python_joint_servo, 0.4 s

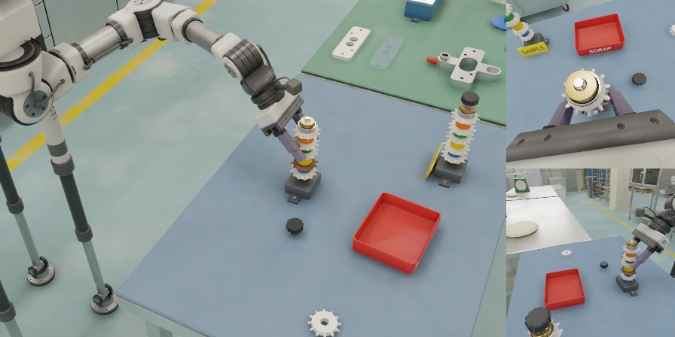R joints -81 96 81 107 102 61 -33, 812 215 118, 66 0 -75, 2 -100 1, 58. Torso joints 535. Camera 1188 -713 936, -36 66 -66, 88 47 0
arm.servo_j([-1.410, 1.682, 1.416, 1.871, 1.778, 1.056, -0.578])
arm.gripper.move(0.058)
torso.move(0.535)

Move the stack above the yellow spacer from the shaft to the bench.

arm.servo_j([-1.400, 1.742, 1.338, 1.828, 1.686, 1.112, -0.543])
arm.gripper.move(0.048)
